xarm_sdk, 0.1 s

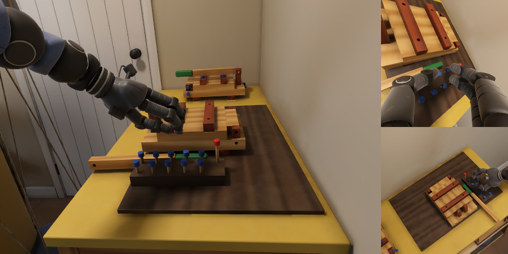R 635 -408 153, 69 23 -68, 64 -64 43, 24, tips 0 -24 177, 15 22 178, -15 22 178. Base. Camera 605 -980 394, 12 91 -40, 98 -17 -8
arm.set_servo_cartesian([634.9, -407.9, 152.9, 147.8, -36.0, 65.2])
arm.set_gripper_position(132)
arm.move_thumb(0.0, -24.0, 176.8)
arm.move_index(15.2, 22.3, 177.9)
arm.move_middle(-15.2, 22.2, 177.8)
base.move(0.0, 0.0, 0.0)

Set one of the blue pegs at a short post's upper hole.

arm.set_servo_cartesian([581.7, -412.4, 147.7, 141.0, -44.4, 71.0])
arm.set_gripper_position(134)
arm.move_thumb(0.0, -24.7, 176.1)
arm.move_index(15.2, 23.0, 177.7)
arm.move_middle(-15.2, 21.9, 177.9)
